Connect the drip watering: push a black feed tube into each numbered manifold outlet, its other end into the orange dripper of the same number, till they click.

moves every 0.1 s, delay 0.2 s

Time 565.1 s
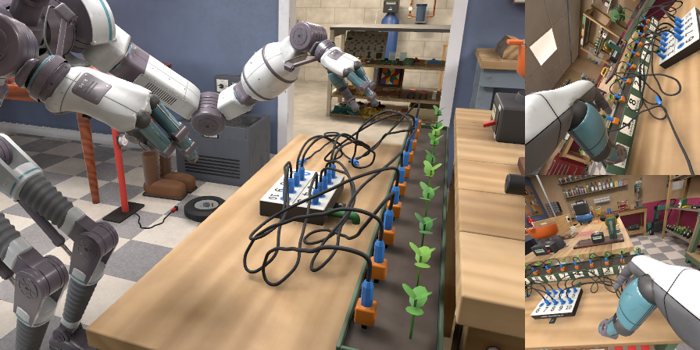C521 R462551413538577552581499441050t521509654i521606655m509555593e318561377 L565565547553583486468535588051t522491653i522393655m509446592e453592627

L490506499492488511500
L491507499492488511500e493513487
L491507498491488511500
L491505497491488511500
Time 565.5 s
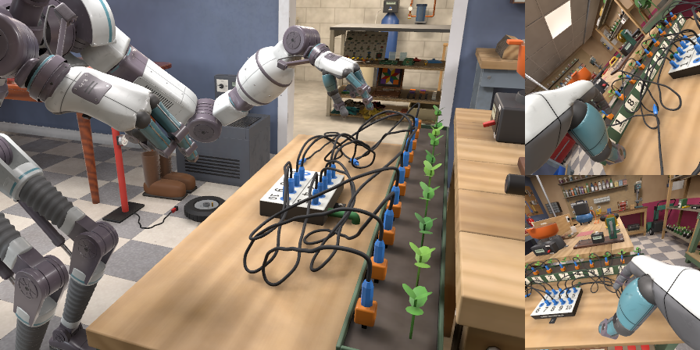C521 R462551413538577552581499441050t521509654i521606655m509555593e318561377 L560568547541589483447539575050t521490653i521394654m509446593e450597624

L492505498492488511500
L493506498492488511500
L493506497492488510500
L493506497492488510500
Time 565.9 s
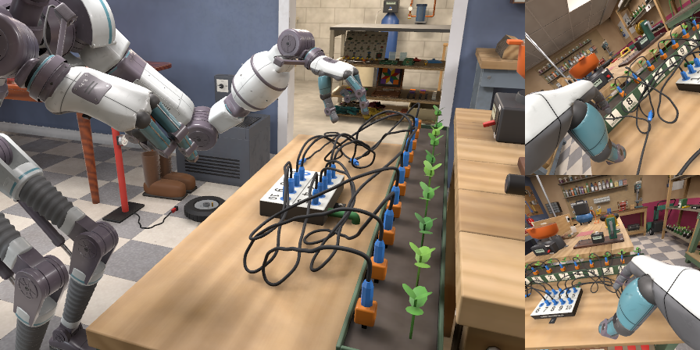C521 R462551413538577552581499441050t521509654i521606655m509555593e318561377 L556570546529593477429537559050t521491653i522394654m509446593e447602618

L494505498492488511500
L495504497492489511500
L495504497492489511500
L495505497492488511500
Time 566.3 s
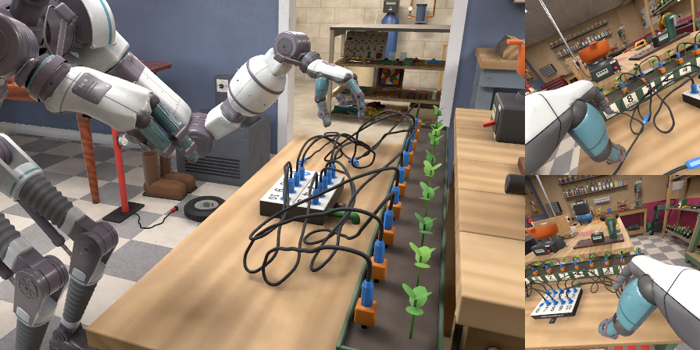C521 R462551413538577552581499441050t521509654i521606655m509555593e318561377 L553573544519593470414531540050t521491653i522394654m509446593e445606612

L496505497492488511500
L496505497491488511500
L497505497492488511500
L497506497492488511500
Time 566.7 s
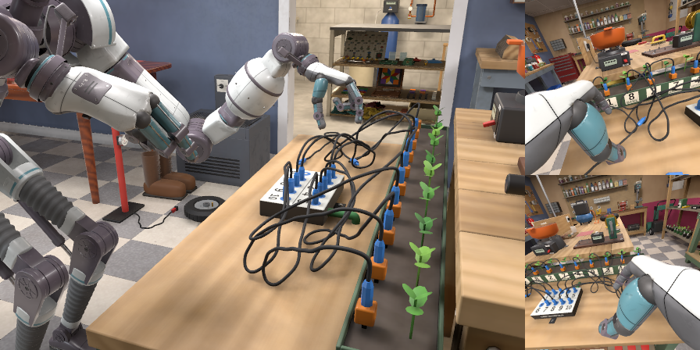C521 R462551413538577552581499441050t521509654i521606655m509555593e318561377 L550575543510591460404520521050t521491653i522394654m509446593e444609605

L498505497492488510500
L498506497492488510500
L498507498492488511500
L499507498492488511500
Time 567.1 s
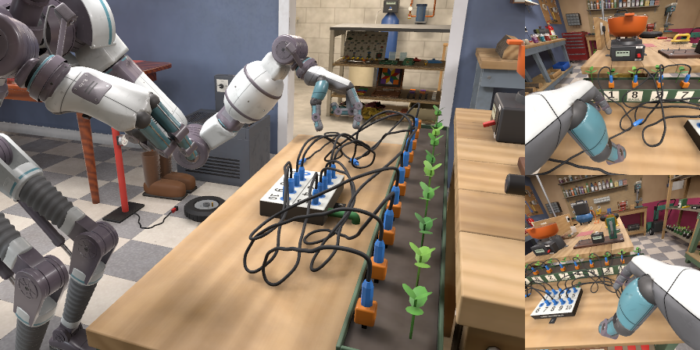C521 R462551413538577552581499441050t521509654i521606655m509555593e318561377 L549577541504586449400505502050t521491653i522394654m509446593e442611598

L500508497492488511500
L500510498492489511500
L500513498493491508500e495504501
L500517499496494505500e493505511
